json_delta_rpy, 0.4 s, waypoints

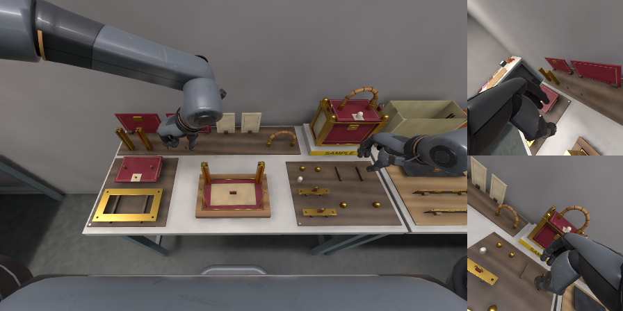R 436 -401 928, 0 0 -100, 100 1 0, 32, tips 17 22 123, 26 71 125, 6 71 124, -13 40 66. L 475 149 961, 1 0 -100, -37 -93 0, 40, tips 17 -18 123, 26 -75 125, 6 -75 124, -13 -40 66. Base. Head 0 55. Camera 122 -1 1405, 57 0 -82, 0 -100 0

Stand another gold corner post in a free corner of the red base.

{"right": {"position": {"x": -0.2, "y": -0.2, "z": 1.3}, "rotation": {"roll": -0.2, "pitch": -0.5, "yaw": -0.4}, "thumb": {"thumb_x": 0.1, "thumb_y": 0.0, "thumb_z": 0.0}, "index": {"index_x": 0.0, "index_y": 0.5, "index_z": -0.1}, "middle": {"middle_x": 0.0, "middle_y": 0.1, "middle_z": 0.0}, "ring": {"ring_x": -0.3, "ring_y": 0.6, "ring_z": -0.7}}, "left": {"position": {"x": 60.1, "y": 89.9, "z": -10.0}, "rotation": {"roll": -0.1, "pitch": 0.2, "yaw": -32.6}, "thumb": {"thumb_x": 0.0, "thumb_y": 0.6, "thumb_z": 0.0}, "index": {"index_x": -0.1, "index_y": -0.1, "index_z": 0.0}, "middle": {"middle_x": 0.0, "middle_y": -0.1, "middle_z": 0.0}, "ring": {"ring_x": -0.2, "ring_y": -0.1, "ring_z": -0.4}}, "base": {"forward": 0.2, "left": 0.0, "turn_left": 0.0}, "head": {"pan": 0.1, "tilt": 0.0}}
